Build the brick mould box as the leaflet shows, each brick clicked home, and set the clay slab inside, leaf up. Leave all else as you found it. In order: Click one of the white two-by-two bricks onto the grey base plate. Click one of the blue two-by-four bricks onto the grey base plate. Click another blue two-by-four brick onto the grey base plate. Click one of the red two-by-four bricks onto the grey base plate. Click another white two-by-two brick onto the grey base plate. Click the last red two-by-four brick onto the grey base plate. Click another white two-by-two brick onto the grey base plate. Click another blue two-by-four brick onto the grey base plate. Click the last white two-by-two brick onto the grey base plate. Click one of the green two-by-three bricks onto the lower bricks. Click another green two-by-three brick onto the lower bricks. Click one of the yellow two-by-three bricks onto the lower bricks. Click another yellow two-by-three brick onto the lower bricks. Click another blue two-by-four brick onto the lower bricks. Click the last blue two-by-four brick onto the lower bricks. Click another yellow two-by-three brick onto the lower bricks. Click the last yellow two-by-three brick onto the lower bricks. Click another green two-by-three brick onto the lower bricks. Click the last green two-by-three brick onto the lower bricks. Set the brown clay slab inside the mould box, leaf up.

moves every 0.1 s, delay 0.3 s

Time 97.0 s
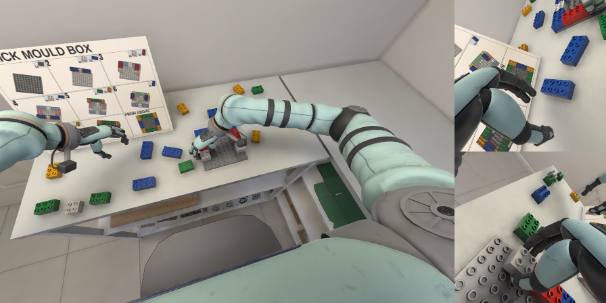C561 R484630318500600500405500469030t513518604i520560605m505560605e577583315 L419616313500600500450500413047t513490604i520431605m506431606e369570231 E485553

Rt502523493i499487497m499490496
Rt503530489i498485496m499486495
hold
R501498499i498484496m500485495
hold
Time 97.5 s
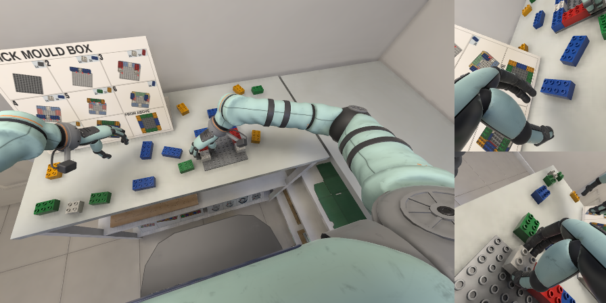C561 R484630318500600500405500469026t513520604i520559605m505559605e577583315 L419616313500600500450500413047t513490604i520431605m506431606e369570231 E485553

R501497500
R501496500t503528489
R501496499
hold
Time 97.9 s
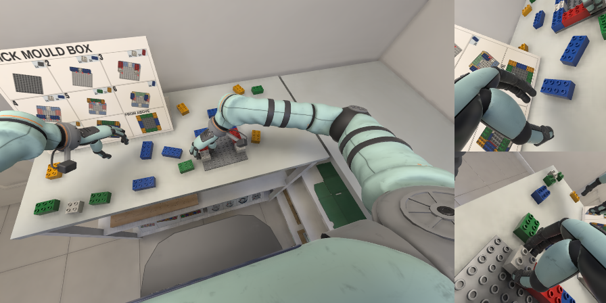C561 R484630318500600500405500469025t513521604i519559605m506559605e577583315 L419616313500600500450500413047t513490604i520431605m506431606e369570231 E485553

hold
hold
R500500500500500501500
R500500500499500502500
R501500500
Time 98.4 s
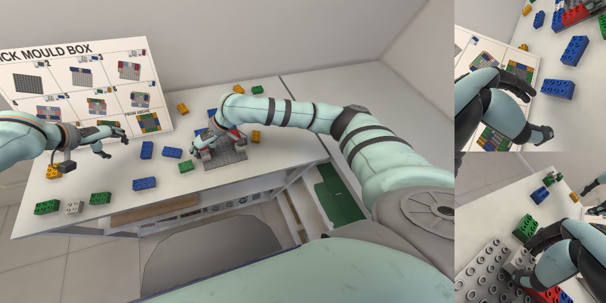C561 R484629318500600500405500469025t513521604i519559605m506559605e577583315 L419616313500600500450500413047t513490604i520431605m506431606e369570231 E485553

R501501500
R501502499
R501502499
R501504499
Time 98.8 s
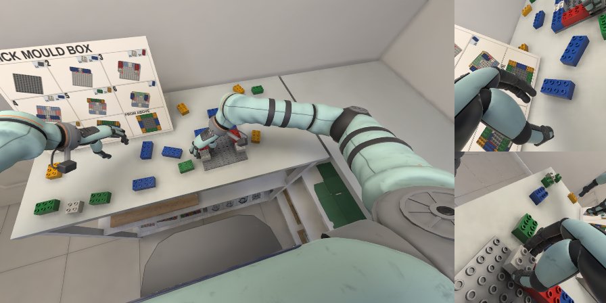C561 R484630318498600499405498469025t513521604i519559605m506559605e578583315 L419616313500600500450500413047t513490604i520431605m506431606e369570231 E485553

R501507499
R501508499
R501507499
R501507499
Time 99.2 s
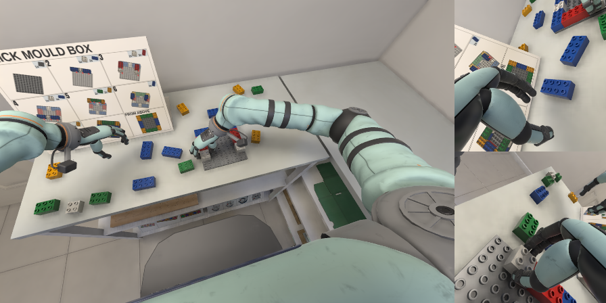C561 R484630318498600499405498469025t513521604i519559605m506559605e578584314 L419616314500600500450500413047t513490604i520431605m506431606e369570231 E485553

hold
hold
R501502499t501515496i500492498m499493498
R501498499t500501500i500500501m500499500
R501498499t500499500i500501500m500501500
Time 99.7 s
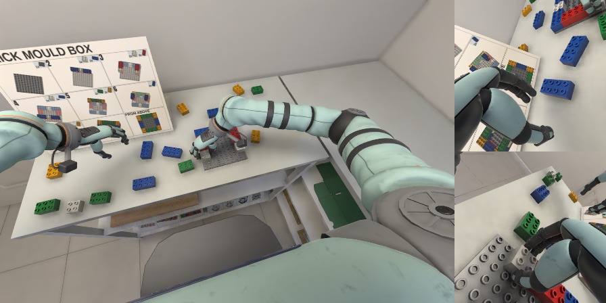C561 R484631319498600499405498469025t513520604i519558605m506558604e577585315 L419616314500600500450500413047t513490604i520431605m506431606e369570232 E485553

R501498499t500499500i499502500m500501500
R501496499t500499500m500502500
R501493499t500498500i500502500m500502500
R501487499t500491500i500508500m500509500
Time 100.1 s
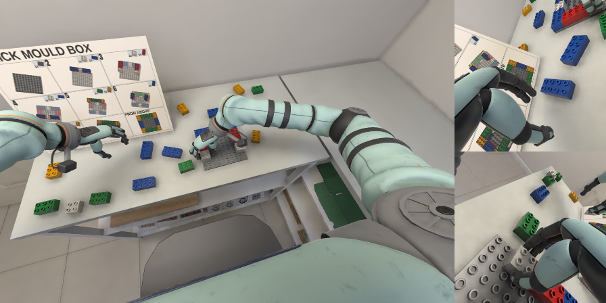C561 R484631318498600499405498469029t513518604i520560606m506560605e578584314 L419616313500600500450500413047t513490604i520431605m506431606e369570231 E485553

R500482499500501500500i501508500
R492478500500506500500t500494500i501506500m500506500
R483478501500511500500t500499500i501501500m500501500
R472486501500514500500t500495500i500505500m500504500
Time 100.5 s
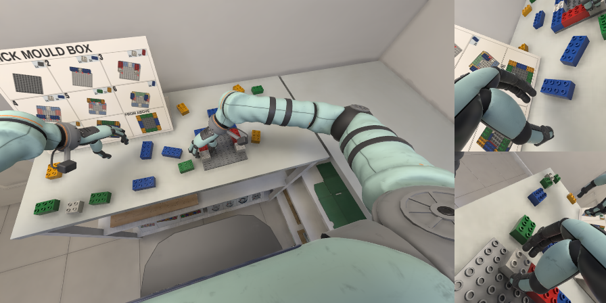C561 R484627318498600499405498469039t513514604i519565606m506565605e578582315 L419615313500600500450500413047t513490604i520431605m506431606e369570231 E485553

R464494502500515499500t500490500i500510500m500510500
R462497503501516499500t500485500i500516499m500515500
R463498502501516500500t500486500i500514499m500515500
R467499502501514501500
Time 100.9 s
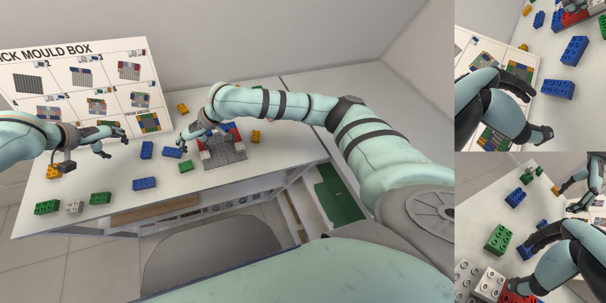C561 R474620319499600499401499486049t513508604i520570606m506570605e572579318 L419615313500600500450500413047t513490604i520431605m506431606e369570231 E485553

R473501501501512501500
R483506501501509500500
R492509501501505500500
R498507500
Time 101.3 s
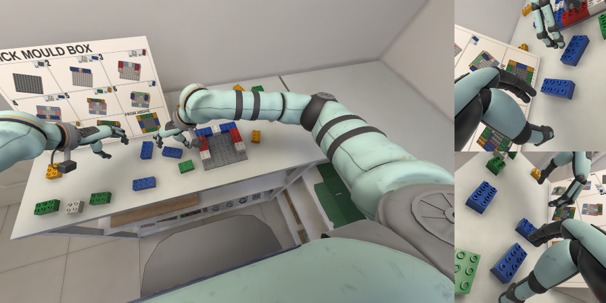C561 R459620320500600500400500508080t513493604i520586605m506586605e557579320 L419616313500600500450500413047t513490604i520431605m506431606e369570231 E485553

R500502499500501501500
hold
hold
R501505501t500503500i500497500m500497500
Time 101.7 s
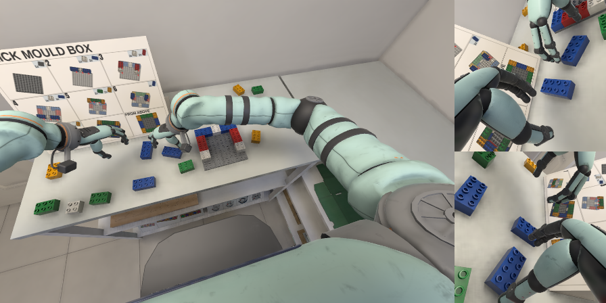C561 R455624321500600500401500515080t513492604i520586605m506587605e552581319 L419616313500600500450500413047t513490604i520431605m506431606e369570231 E485553

R501513502t500504501i500496501m500498500
R502516501t500510502i500494501m500495500
R502514500t500504500i500496500
R501510500i500496500m500495500
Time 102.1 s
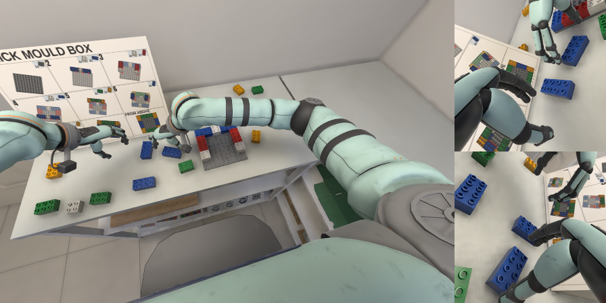C561 R455626321500600500401500515078t513494604i520585605m506586605e552582319 L419616313500600500450500413047t513490604i520431605m506431606e369570231 E485553

R501505499t500500499i500497500m500495500
R501501499t500502499i500495500m500495500
Rt500503500m500495500
R501499499t500504500i500496500m500495500
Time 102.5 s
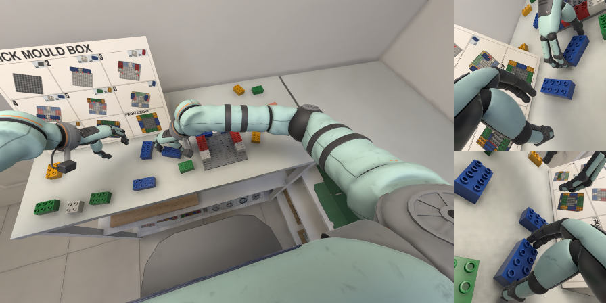C561 R455632321500600500401500515068t513500605i520579605m506581605e552586317 L419616313500600500450500413047t513490604i520431605m506431606e369570231 E485553

Rt499500500i500501500m500495500
Ri500501500m500498500
R501497499t500512500i500494500m500495499
R501490499t502526499i499488500m500490499
R503481499500498500500t503535495i499483499m499485497
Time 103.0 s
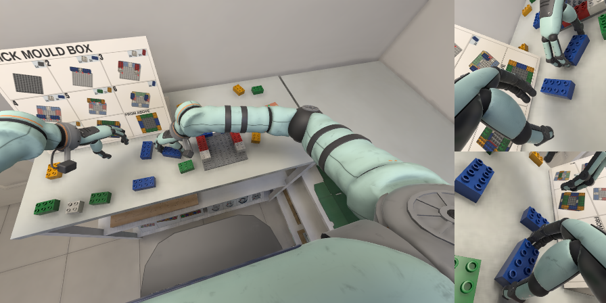C561 R455632321500600500401500515061t513501605i520575605m506575605e552586317 L419616313500600500450500413047t513490604i520431605m506431606e369570231 E485553

R509476497500495500500e507490505
R518475494500491500500i499483499m499483497
R530482490500488500500t502532495
R541490487500486500500
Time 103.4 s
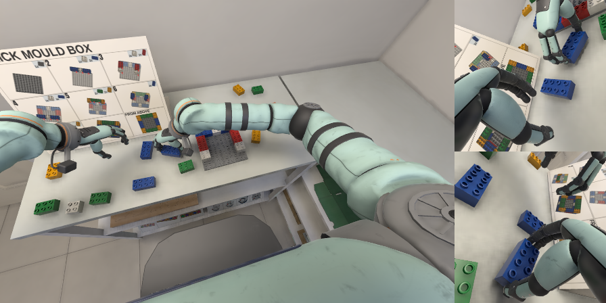C561 R455628321500600500401500514058t513504605i520574605m506574605e552584318 L419616313500600500450500413047t513490604i520431605m506431606e369570231 E485553

R546495485499486500500
R547498485499485499500
R544500486500486499500
R539501487499487499500
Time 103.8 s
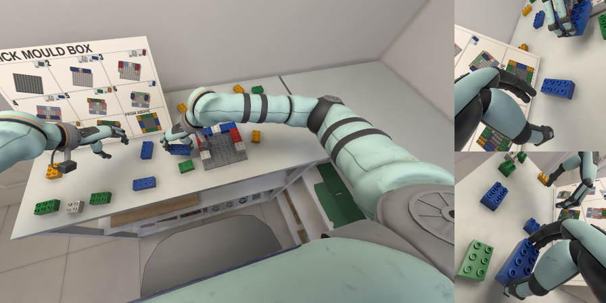C561 R467621318499600501400499497057t513504605i520574605m505574605e564580319 L419616313500600500450500413047t513490604i520431605m506431606e369570231 E485553

R530507490499490499500
R520514493499492499500
R510517496
R503516498
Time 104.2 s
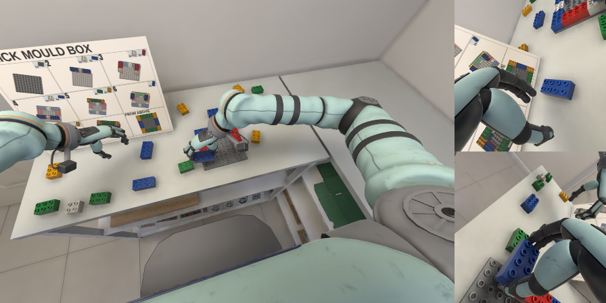C561 R484621312499600501402500479057t513504605i520574605m505574605e581577316 L419616313500600500450500413047t513490604i520431605m506431606e369570231 E485553

R501509499
hold
hold
R499498503499499500500
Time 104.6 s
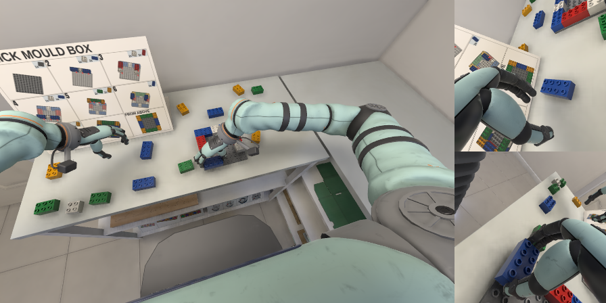C561 R491628310500600500405500470057t513504605i520574605m505574605e585580313 L419616313500600500450500413047t513490604i520431605m506431606e369570231 E485553

R497498505
R497499504499500500500t501532494
R499500501
R501501499
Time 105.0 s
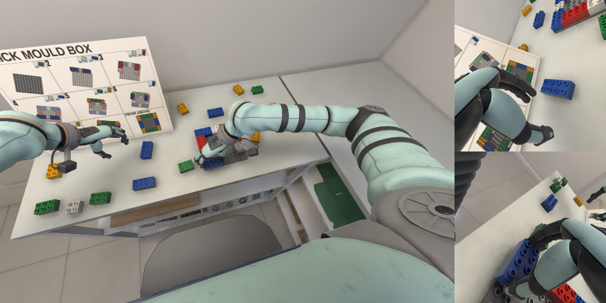C561 R491629311500600499405500469057t513504605i520574605m505574605e584580313 L419616314500600500450500413047t513490604i520431605m506431606e369570231 E485553

R501501499
R501501499
R501502499
R500503499
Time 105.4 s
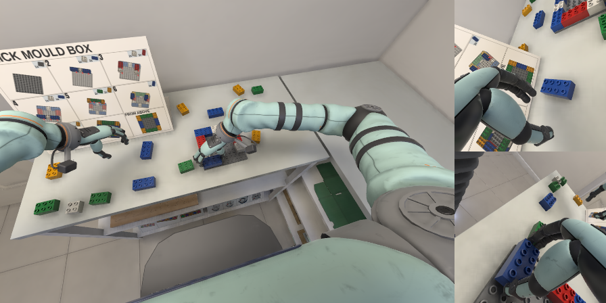C561 R490629312500600498405500469057t513504605i520574605m505574605e584581313 L419616313500600500450500413047t513490604i520431605m506431606e369570231 E485553

R500506499
R501511499
R501514499
R501512499
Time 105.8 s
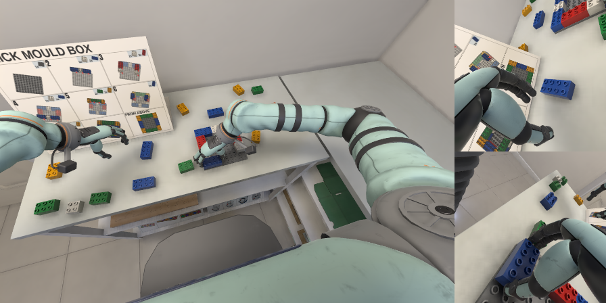C561 R490630312500600498405500469057t513504604i520574605m505574605e583581313 L419616314500600500450500413047t513490604i520431605m506431606e369570231 E485553

hold
hold
R502504500t501517500i500492500m500493500
R502499500t500499500i500499500m500499500
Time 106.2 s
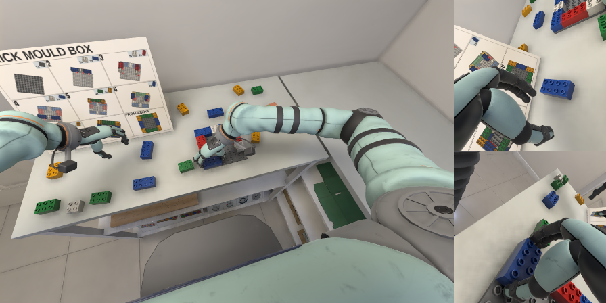C561 R490632312500600499405500469057t512503604i520573605m505573604e583583314 L419616314500600500450500413047t513490604i520431605m506431606e369570232 E485553

R502498500i500501500m500501500
R501498499t500499500i500502500m500501500
R501496498t500499500i500502500m500502500
R501493499t500498500i500503500m500503500
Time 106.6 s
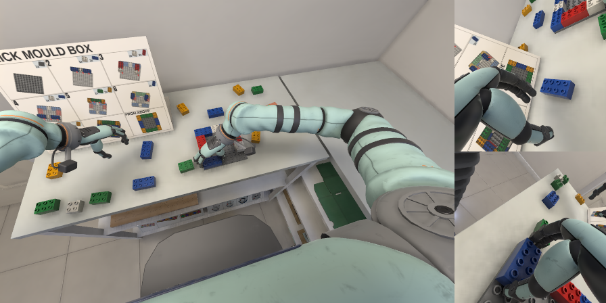C561 R490632312501600498405500469059t513502604i520574605m505574605e583582313 L419616314500600500450500413047t513490604i520431605m506431606e369570232 E485553

R501486499t500493500i500508500m500508500
R499479498m500509500
R492475496t500496500i500506500
R483474493500501500500m500503500
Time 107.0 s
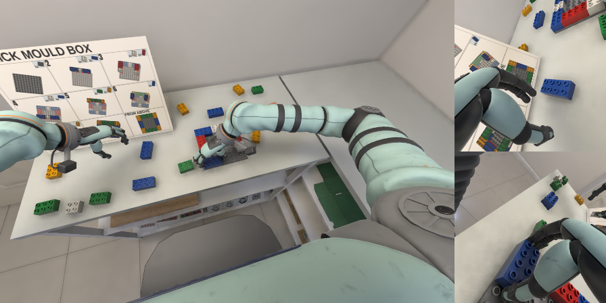C561 R490630312500600498405500469064t513499604i520576605m505576605e583581313 L419615313500600500450500413047t513490604i520431605m506431606e369570231 E485553

R470481488500502500500t500499500i500503500m500503501
R459490483501502500500e459505510
R454496481e453509507
R452498481501502501500
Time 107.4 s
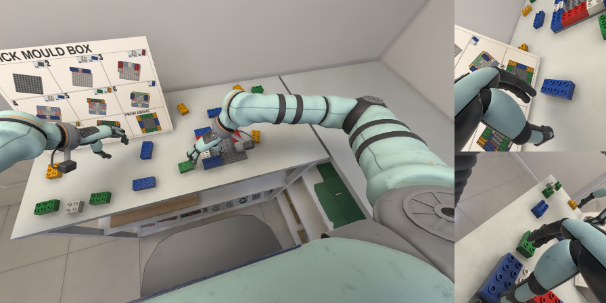C561 R486621310500600498405500470078t512493604i520584605m505584605e580576317 L419616313500600500450500413047t513490604i520431605m506431606e369570231 E485553

R452498481
R453499480500502501500
R456499481501502501500
R460499483501502501500
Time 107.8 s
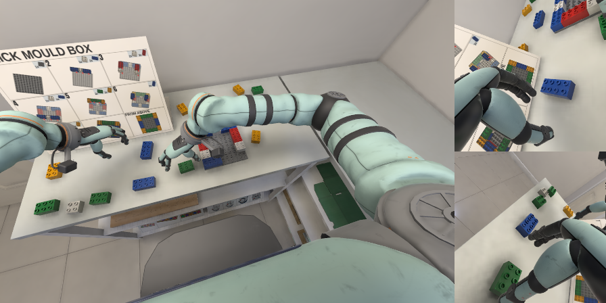C561 R469618304501600499404501472080t512492604i520586605m505587606e560578320 L419616314500600500450500413047t513490604i520431605m506431606e369570231 E485553

R466501486501502501500
R473505488
R484510493
R494513497500501501500
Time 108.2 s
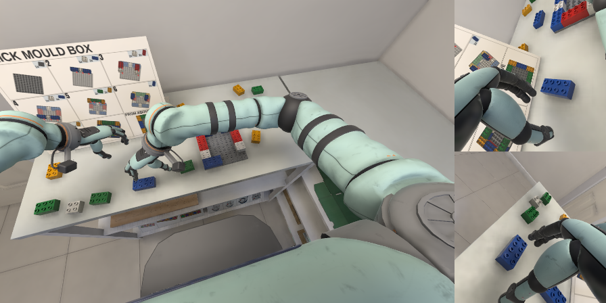C561 R447618295501600500403501475080t512492604i520586605m505587606e539578319 L419616313500600500450500413047t513490604i520431605m506431606e369570231 E485553

R499509499
hold
R501499499
hold
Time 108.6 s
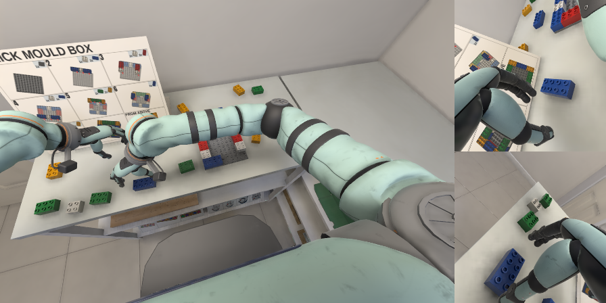C561 R438623292501600500403501476080t512492604i520586605m505587606e532581315 L419616314500600500450500413047t513490604i520431605m506431606e369570231 E485553

hold
hold
R501506502t500503500i500498500
R501514504501501501500t500509502i500498501m500497500
R501516502t500503501i500499500m500499500
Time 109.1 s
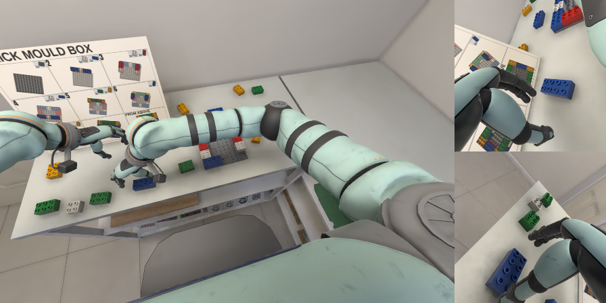C561 R438624292500600500403500477080t512492604i520586605m505587606e531581315 L419616314500600500450500413047t513490604i520431605m506431606e369570231 E485553

R501514501500500500500t500504501i500499500
R501510500t500512501i500494501m500495500
R501505499t500502499i500497499m500496499
R501502499i500497500m500496500
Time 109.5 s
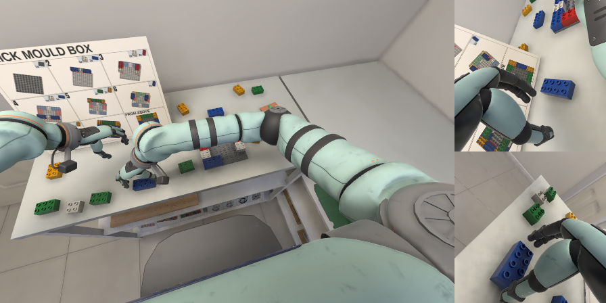C561 R438630293500600500403500477075t513497605i520584606m505585606e532585314 L419616314500600500450500413047t513490604i520431605m506431606e369570231 E485553

Rt500497498i500499499m500495500
Rt500501499i500496500m500495500
R501498499t500504500
Rt500506500i500496500m500495500
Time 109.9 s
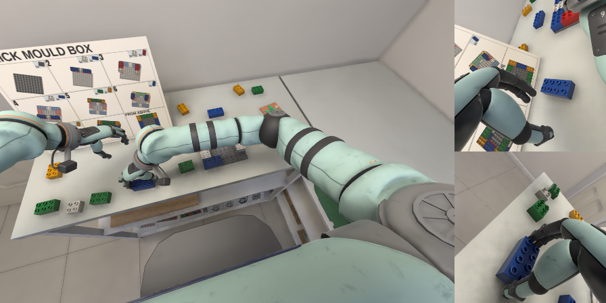C561 R438633293500600500403500477067t512501605i520580606m505581605e532586313 L419616314500600500450500413047t513490604i520431605m506431606e369570231 E485553

R501497499t500501500i500496500m500495500
R501488499t500507500i500498500m500497500
R503478500t501520499i499492500m500492499
R511472503500499500500t502532496i499487500m500487498
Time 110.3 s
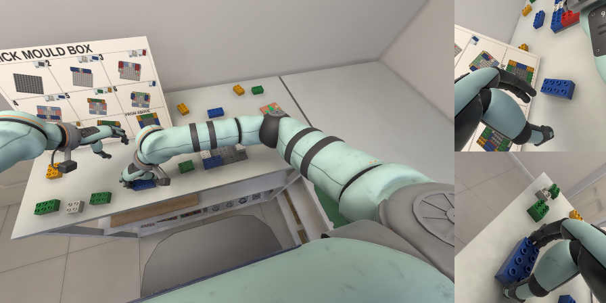C561 R438633293500600500403500477061t513503604i520576605m505576605e532586313 L419616314500600500450500413047t513490604i520431605m506431606e369570231 E485553

R522471506t502534495i499485500m500485498
R536478510500499500500t502534494i499483499m500483497e532492513
R543487513500498500500i499482499
R529494508
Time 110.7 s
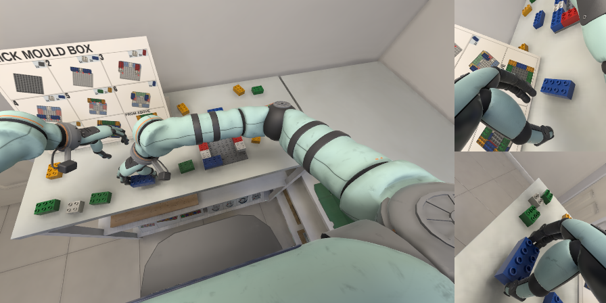C561 R441623294500600500403500476058t513505604i520576605m505576605e534582316 L419616314500600500450500413047t513490604i520431605m506431606e369570231 E485553

R511497502
hold
hold
R523499507
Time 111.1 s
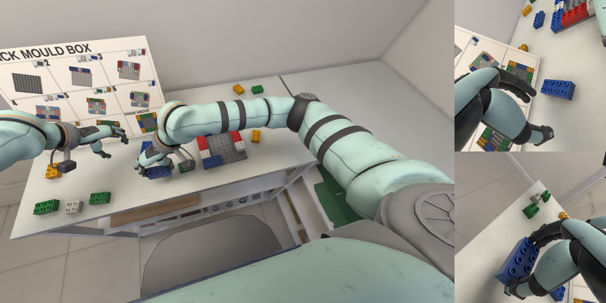C561 R453618298499600500403499475057t513505605i520575605m505575605e547579320 L419615313500600500450500413047t513490604i520431605m506431606e369569231 E485553

R547499514500499500500
R555498516
R555499516500498499500
R553499516500498499500
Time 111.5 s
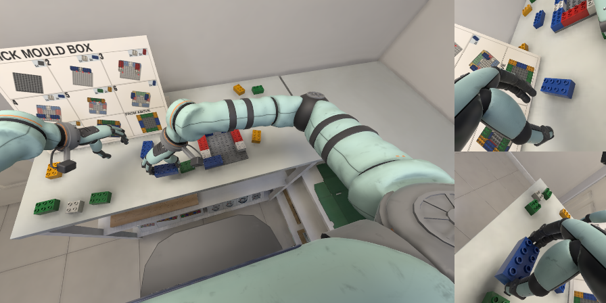C561 R461618300500600500403500475057t513505605i520575605m505575605e552579320 L419615313500600500450500413047t513490604i520431605m506431606e370569231 E485553

R553499516
R553499516499499499500e549491483
R553499516499498499500
R551500515
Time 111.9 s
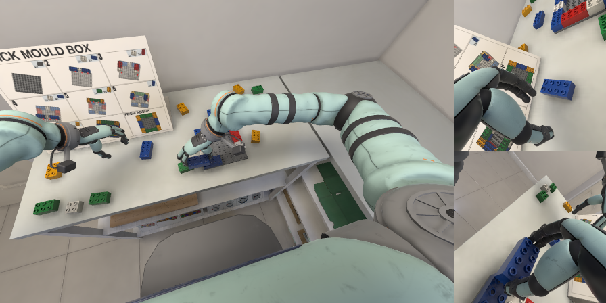C561 R484618308499600501404499473057t513505605i520575605m505575605e575576318 L419615313500600500450500413047t513490604i520431605m506431606e369569231 E485553

R546503514500499500500
R534511510
R522519506500499499500
R511521503
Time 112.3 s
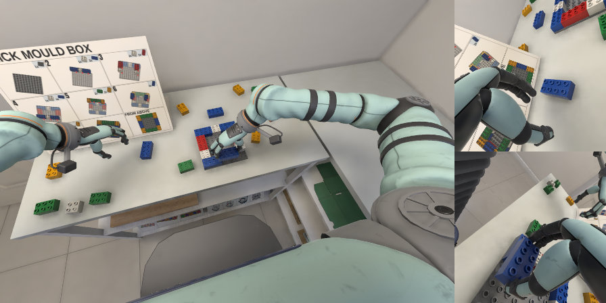C561 R506619315499600500404499471057t513505605i520575605m505575605e596571310 L419615313500600500450500413047t513490604i520431605m506431606e368570231 E485553

R503518500
R500509499
R501502499
hold
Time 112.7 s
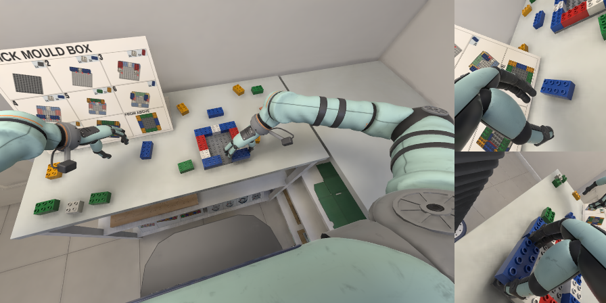C561 R514627318500600500405500470057t513505605i520575605m505575605e604572304 L419615314500600500450500413047t513490604i520431605m506431606e369570231 E485553

hold
hold
hold
R499499499
hold
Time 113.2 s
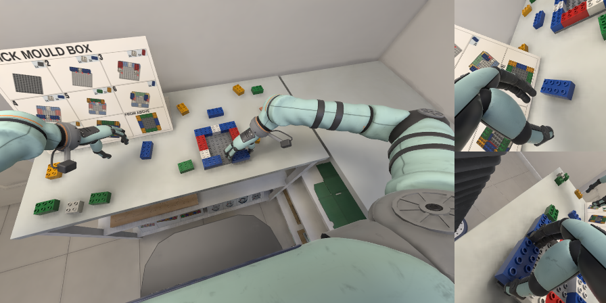C561 R514629318500600500405500470057t513505605i520575605m505575605e603573304 L419615313500600500450500413047t513490604i520431605m506431606e369570231 E485553

hold
hold
R499498503
R499498507500499500500
R499499505
